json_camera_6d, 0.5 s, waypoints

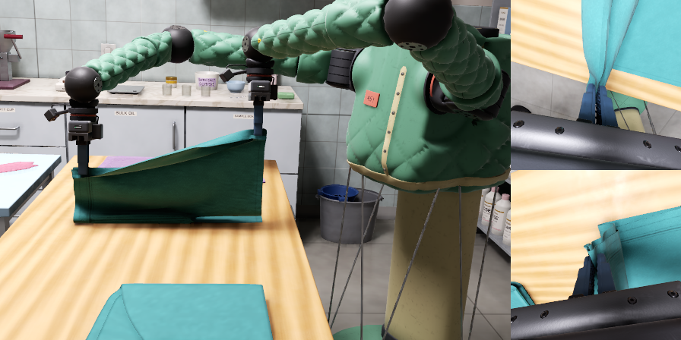R -424 -1 1483, -3 99 11, -6 -11 99, 7. L 6 -97 1488, -3 99 11, -7 -11 99, 4. Base. Camera 1375, 4 -96 -28
{"right": {"position": [-0.424, -0.001, 1.483], "rotation": [-0.998, -0.022, -0.065, -0.062, -0.108, 0.992], "gripper": 0.007}, "left": {"position": [0.006, -0.097, 1.488], "rotation": [-0.997, -0.018, -0.068, -0.066, -0.112, 0.992], "gripper": 0.004}, "base": [0.000, 0.000, 0.000]}

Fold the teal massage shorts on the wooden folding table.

{"right": {"position": [-0.423, -0.007, 1.472], "rotation": [-0.997, -0.022, -0.067, -0.063, -0.149, 0.987], "gripper": 0.008}, "left": {"position": [0.008, -0.109, 1.468], "rotation": [-0.998, -0.018, -0.066, -0.063, -0.148, 0.987], "gripper": 0.000}, "base": [0.000, 0.000, 0.000]}
